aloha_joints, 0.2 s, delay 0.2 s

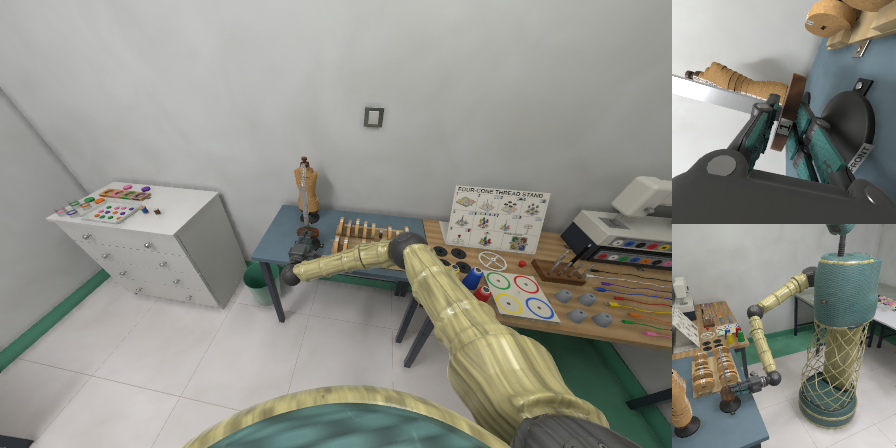R joints 71 14 67 77 -14 90 30, 936 -17 78, 94 -34 0, 0 0 -100, 23. Torso joints 722. Base. Head -10 40. Camera 134 -16 822, 75 -14 -64, -18 -98 0
[1.233, 0.241, 1.168, 1.337, -0.245, 1.578, 0.526, 0.20, 0.722, 0.000, 0.000, 0.000, -0.178, 0.699]

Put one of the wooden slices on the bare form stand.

[1.230, 0.242, 1.166, 1.356, -0.247, 1.599, 0.525, 0.20, 0.722, 0.000, 0.000, 0.000, -0.178, 0.699]
